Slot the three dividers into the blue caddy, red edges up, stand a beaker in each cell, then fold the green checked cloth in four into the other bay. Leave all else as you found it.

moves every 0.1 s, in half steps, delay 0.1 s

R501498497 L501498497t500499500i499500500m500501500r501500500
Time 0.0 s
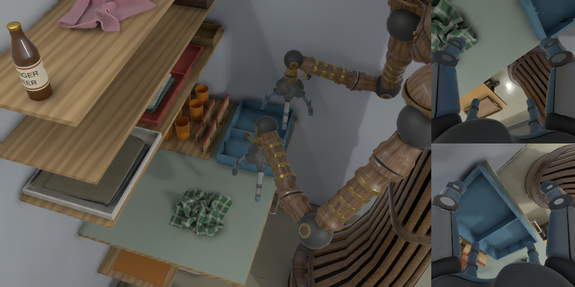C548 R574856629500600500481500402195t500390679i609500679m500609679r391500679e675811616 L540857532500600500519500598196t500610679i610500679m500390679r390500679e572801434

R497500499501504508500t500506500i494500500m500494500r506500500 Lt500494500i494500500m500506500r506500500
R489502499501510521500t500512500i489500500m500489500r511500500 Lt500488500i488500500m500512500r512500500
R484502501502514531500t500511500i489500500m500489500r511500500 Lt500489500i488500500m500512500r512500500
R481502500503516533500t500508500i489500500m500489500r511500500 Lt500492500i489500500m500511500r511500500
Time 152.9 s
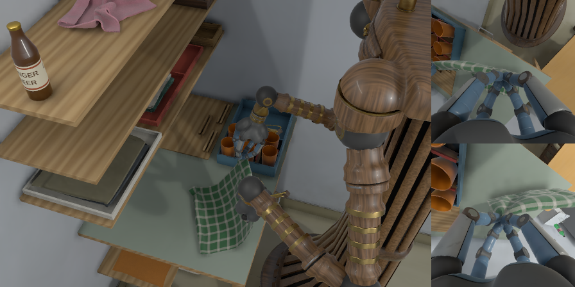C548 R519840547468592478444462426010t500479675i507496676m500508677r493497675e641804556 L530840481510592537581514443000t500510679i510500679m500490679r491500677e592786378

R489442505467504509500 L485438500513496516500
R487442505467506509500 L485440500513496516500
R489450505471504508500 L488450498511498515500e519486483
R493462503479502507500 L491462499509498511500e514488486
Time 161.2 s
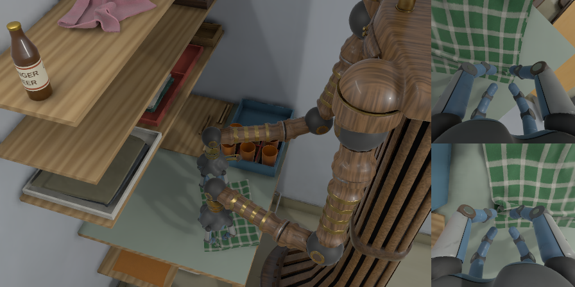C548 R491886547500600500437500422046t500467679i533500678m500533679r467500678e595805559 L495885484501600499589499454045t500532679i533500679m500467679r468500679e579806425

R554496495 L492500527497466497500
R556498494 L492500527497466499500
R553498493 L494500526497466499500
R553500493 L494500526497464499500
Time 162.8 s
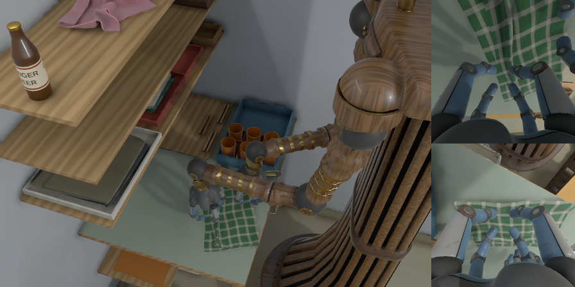C548 R525885527490600499437494423046t500467679i533500678m500533679r467500678e632806557 L487886508512599500584490554045t500532679i533500679m500467679r468500679e573804467

R512502471498500505500 L493500525497468499500
R509502479 L495500519497472499500
R505500487 L497498514499480498500
hold
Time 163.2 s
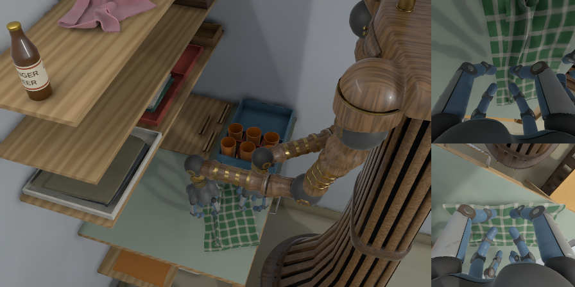C548 R528886519486599499437490423046t500467679i533500678m500533679r467500678e635806558 L485886514514599501565490575045t500532679i533500679m500467679r468500679e571802475

L500498500
hold
hold
R482500525501500502500 L503500475499500503500
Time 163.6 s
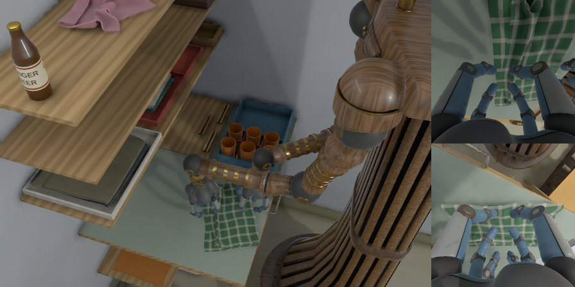C548 R528886519486599498437490423046t500467679i533500678m500533679r467500678e635806558 L484886514514599501562490577045t500532679i533500679m500467679r468500679e571801476

R458502550 L501500445500500504500
R439502567 L500502422500500506500
R429500575501500502500 L501504413501500508500
R420502568 L503506414500500511500
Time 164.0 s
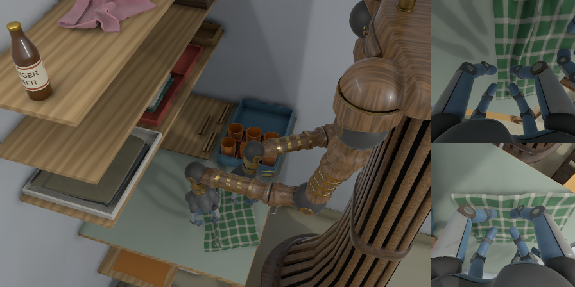C548 R518887531486599499437490423046t500467679i533500678m500533679r467500678e630806557 L484886502510600501563493577045t500532679i533500679m500467679r468500679e573804466

R411504552500500504500 L504504425499500513500
R406504528 L505504450498500520500
R405506511 L511508474497500525500
R411512500501500502500 L515518489498500527500
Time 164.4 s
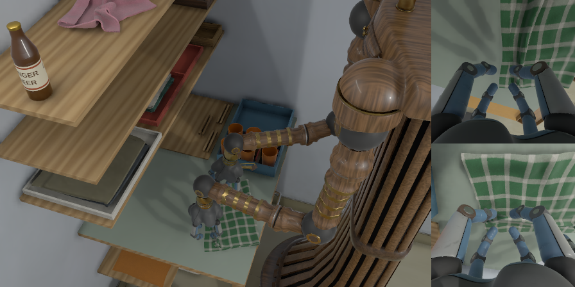C548 R497888540484599498438488423046t500467679i533500678m500533679r467500678e614807558 L484888488496600499563503577045t500532679i533500679m500467679r468500679e577807442

R424522495 L515528494499500524500
R455530495500500504500 L514532496500500515500
R489532500 L511530500
R507522501 L507518501
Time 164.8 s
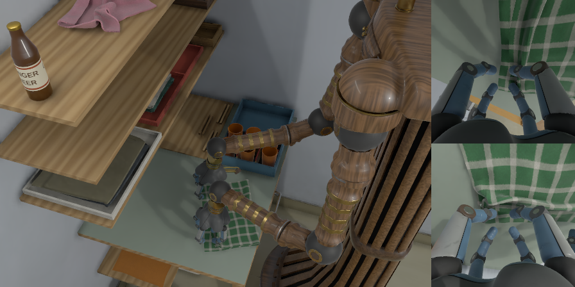C548 R483893540483599499438488423046t500467679i533500678m500533679r467500678e597805558 L486893487482598498562513577045t500532679i533500679m500467679r468500679e578805424

hold
hold
Ri500499501 Lt500501501
Rt500499501 L501502502t500502501r499501500
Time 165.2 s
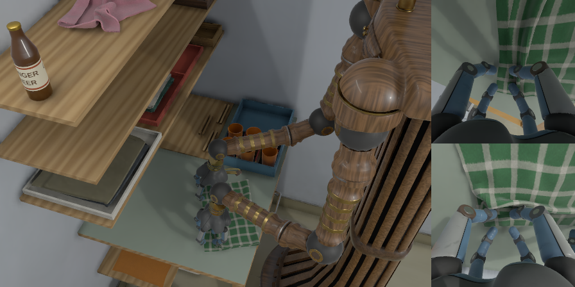C548 R484896540482598498438488423046t500468678i532501678m500533679r467500678e598805558 L487895487482598498562513577045t500532678i533500679m500467679r468500679e578805424

R496500500 L496502502
R487502499 L491500499
R480502498 L487502499r499501501
R475502497i501500500 L482502499t500502501
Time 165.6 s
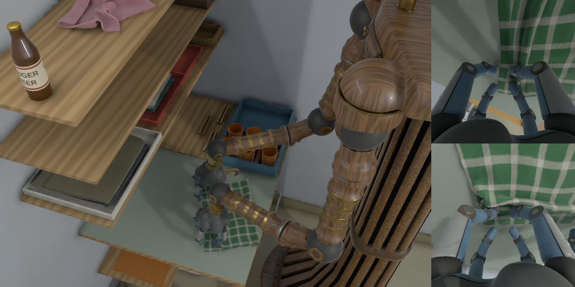C548 R483895540482598499438488423046t500467679i532499679m500533679r467500678e596805558 L486895487483598498562512577045t500532679i533500679m500467679r467500678e578805425

R475502497 L481502497r499500501
R480502498 L484502498
R487502499i501501501 L490502498r500498501
Lr500498500
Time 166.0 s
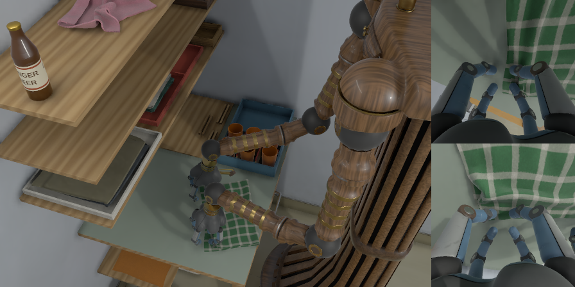C548 R478895539483598499438488423046t500467679i533499679m500533679r467500678e590804557 L482895487483599499562512577046t500533679i533500679m500467679r467501679e578806429

Ri501502501
hold
R503502501500500500500
R504502500 L504502498t500500501
R506502500 L511502500
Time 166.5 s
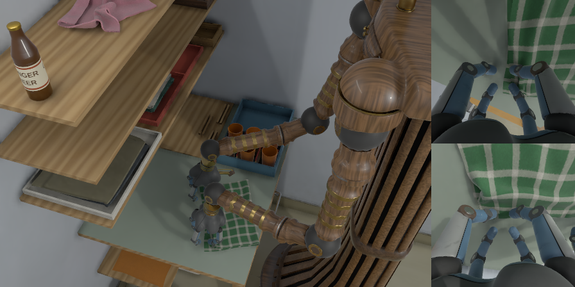C548 R477895539483598499438488422046t500467679i533500679m500533679r467500678e589804557 L482895487483599499562512577046t500533679i533500679m500467679r467500679e578806430

R507496501 L511496500
R507488501 L506488498
R509470501 L502476499500500500500t500502500
R516454502 L503466503t500500499
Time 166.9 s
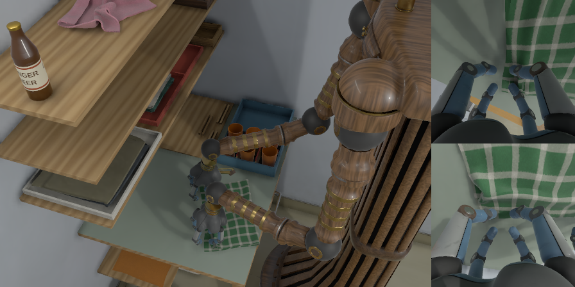C548 R478895539483599499438488422046t500467679i533501679m500533679r467500678e591804557 L483894487482598498562512577046t500533680i533500679m500467679r467499679e578806427

R545462505i500499500 L502468506501500491500r500501500
R581482508 L500476511501500482500
R597496510499500498500 L501486517502500478500
R600498511 L503490523501500476500
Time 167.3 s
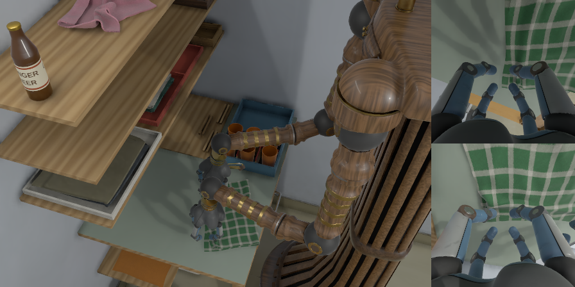C548 R490887540483598498438488423046t500467679i533500679m500533679r467500678e602806558 L483888488491600500563506577046t500533679i533500679m500467679r467500679e578806432

R598498501501500497500 L503494533500500478500
R595500484 L502498547500500485500
R589500463501500497500 L503498559500500489500
R580502443500500496500 L502498566500500489500
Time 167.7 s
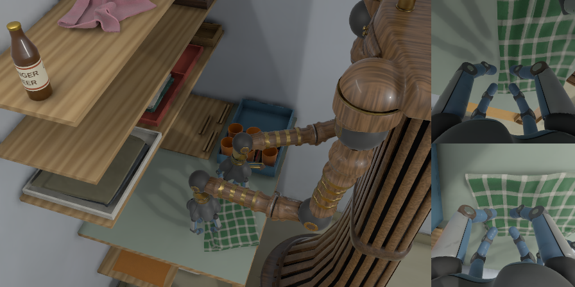C548 R508887540483599498438488423046t500467679i533500679m500533679r467500678e622807558 L484887495505600501563496577046t500533679i533500679m500467679r467500679e576806453

R569502432 L503498564501500491500e482482588
R560502430 L502500558500500494500
R547502441 L502500547498500496500
R534502456499500498500 L500498530499500498500
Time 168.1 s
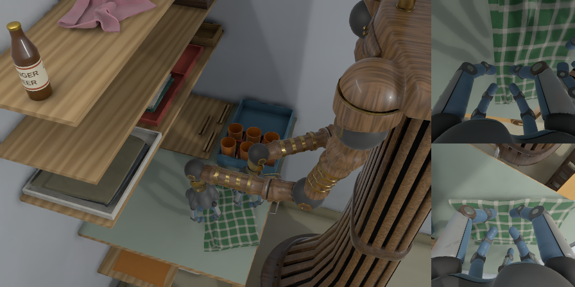C548 R525887524485599499438490423046t500467679i533500679m500533679r467500678e633806557 L485888510513599501563491577046t500533679i533500679m500467679r467500679e572803471

R518500475 L502496514
L502498504
hold
hold
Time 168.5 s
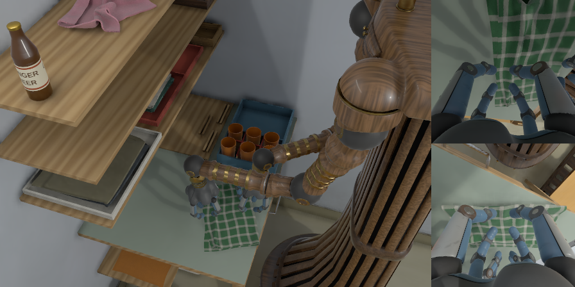C548 R528887520486599499437490423046t500467679i533500679m500533679r467500678e635806557 L484887513513599501563491577046t500533679i533500679m500467679r467500679e571801475

L502498499
hold
hold
L503500497
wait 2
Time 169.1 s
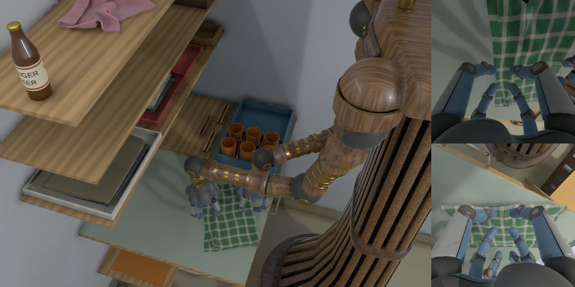C548 R528887520486599498437490423046t500467679i533500679m500533679r467500678e635806557 L485887513513599501563491577046t500533679i533500679m500467679r467500679e571802474

L502498499
hold
R502502499 L499506498500500504500
R502508499 L493528499500498515500
R501514497 L492542497498498522500
R503518497 L497540497498500516500
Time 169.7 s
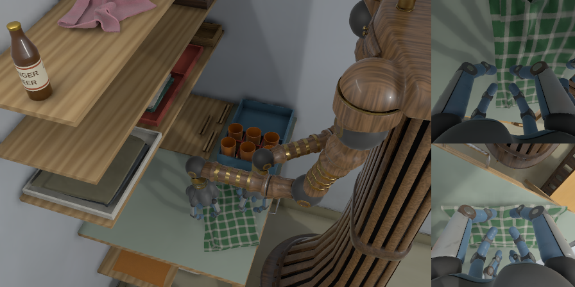C548 R528888520486599498437490423046t500467679i533500679m500533679r467500678e635806557 L484889513510599501563493577046t500533679i533500679m500467679r467500679e572802472

R504520498 L501528497499500509500
R502520499 L506512500502500504500
R502518499 L509502501
R502516499 L511502500
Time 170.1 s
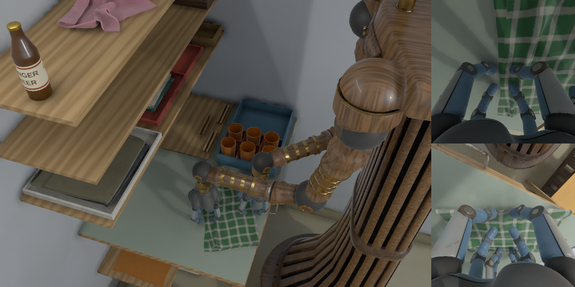C548 R528893520486599498437490423046t500467679i533500679m500533679r467500678e634806557 L483896513501600500563500578046t500533679i533500679m500467679r468500679e574804468

R501514497 L509500501501500493500
R502512499502500499500 L506500498502500480500
R502506499 L502500499503500475500
R500506500 L502502499502500484500
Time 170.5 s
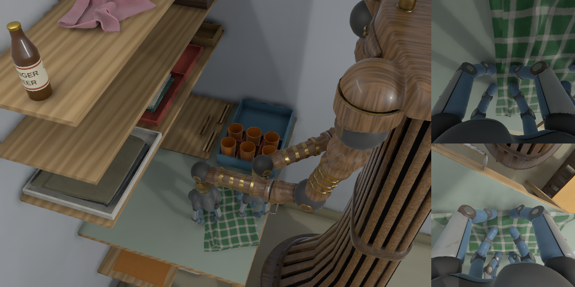C548 R528896519486599499437491423046t500467679i533500679m500533679r467500678e633806557 L484896513507600501563495578046t500533679i534499679m500467679r468500679e572803471

L504502500500500494500i499502500
L506504500
hold
Rt500502500i498500500m500498500r501500500 Lt500498500i497502500m500502500r502500500
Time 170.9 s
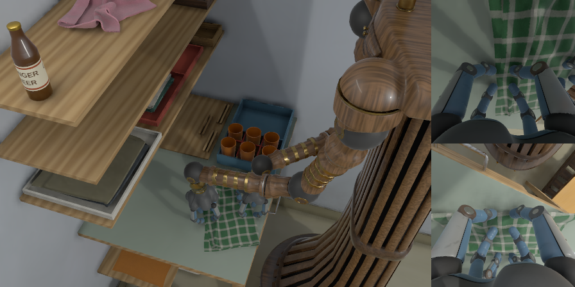C548 R528896519487599499437491422046t500467679i533500679m500533679r467500678e633806557 L484896513513599502562490578046t500533679i533499679m500467679r468500679e569801476

Rt500505500i495500500m500495500r504500500 L506504500t500495500i495501500m499505500r505500500
R498504501 L508504499i495501500
R496504500t500505500i495500500m500495500r504500500 L509504501t500495500i495500500m499505500r505500500
R495504498t500505500i495500500m500495500r504500500 L509502501t500495500i495500500m500505500r505500500
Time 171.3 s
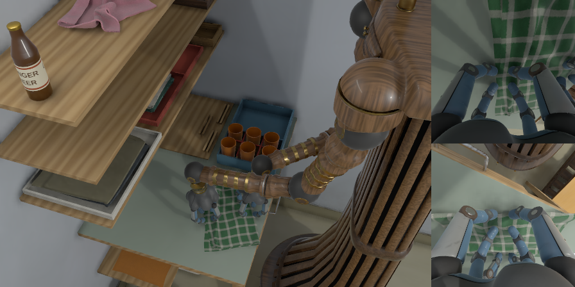C548 R528896520487599499437491422039t500470679i529500679m500529679r470500679e632806557 L484896513513599502562491578039t500529679i529500679m500470679r471500679e569801475

R495504498t500505500i495500500m500495500r504500500 L508502499t500495500i495500500m500505500r505500500
R495504498t500506500i495500500m500494500r504500500 L508502499t500495500i495501500m500505500r505500500
Rt500506500i495500500m500494500r504500500 L508502499t500495500i495501500m500505500r505500500
R497504499t500506500i495500500m500494500r504500500 L508502499t500495500i495501500m500505500r505500500
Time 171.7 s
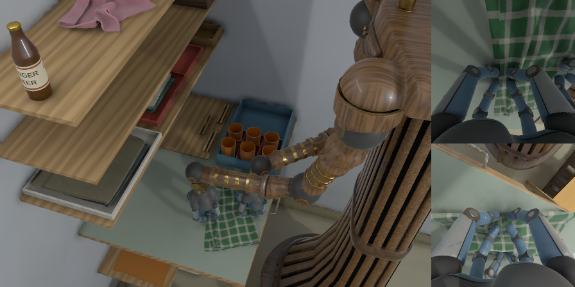C548 R527896519487599499437491423030t500475679i525500679m500525679r474500679e631806557 L485896513513599502562490578029t500523679i525499679m500475679r476500679e570801475

R495504498t500506499i495500500m500494499r505500500 L508502499t500495500i495500500m499505500r505500500
R495502498t500506500i495500500m500494500r505500500 L508502499t500495500i495500500m499505500r506500500
R495502498t500505500i495500500m500494500r505500500 L508502499t500495500i495500500m499505500r506500500
R496502500t500505500i495500500m500495500r505500500 L508502499t500494500i494501500m500505500r506500500
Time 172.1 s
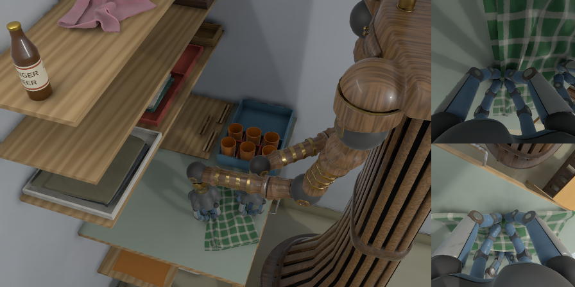C548 R526896519487599499437491422016t500482679i519500679m500518679r478500679e631806557 L486896514513599502562490578018t500518679i520499679m500480679r482500679e571802474

R496502500t500506500i495500500m500494500r505500500 L509502496t500493499i493502499m500506500r506500499
R495502498t500506500i495500500m500494500r506500500 L509504496t500493499i492503499m500506500r506500500
R495502498t500506499i494500499m500493499r506500499 L509504496t500498498i490503498m500507499r507500499
R495502498t500508499i494500499m500491500r507500499 L509506496i495504497m500508498r509499500
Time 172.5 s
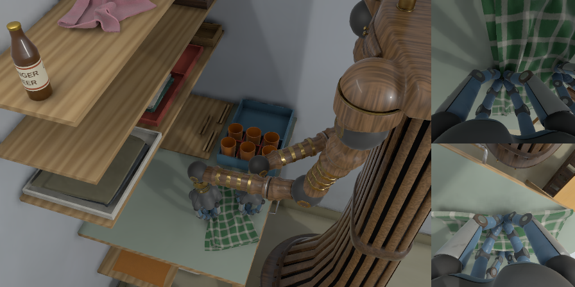C548 R526896519487599499437491422005t500488680i514500679m500512680r483500680e630806557 L487896514513599502562490578009t500514681i519496681m500485680r487501680e571802473

Rt500503498i493500499m499490499r508500498 Lm499504498r510499499
R497504499i492500501m499494498r503499498 L506504500t500495498i493501497m498508496r512498497
Ri491500500m500496496 Lt500486492i480500489m497519488r520498485
R498504501t500509496i490502496m501489495r510500495 L504502500t500478487i469500481m497531479r531498475
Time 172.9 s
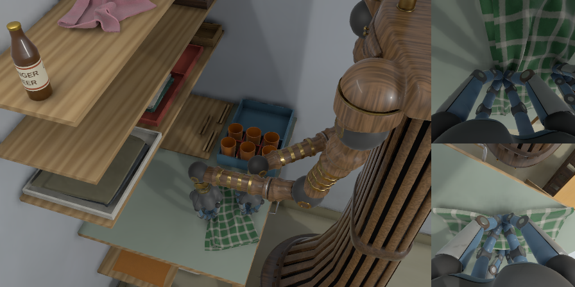C548 R525896519487599499438491422002t500487681i511498682m499509683r485500681e629806557 L488896513513599502562490578008t500515680i514500679m503487681r491502683e572802472

R498492501t500518490i480502484m501476487r522500488 L503488501t500475484i466501476m497535475r535498470
R500474500t500526484i469502474m501464477r532500479 L503468501t500477485r535498473
R502452499t500527482i465501471m502460472r535499475 L502446499
R504436498i465500473r534499476 L504434498e507500501
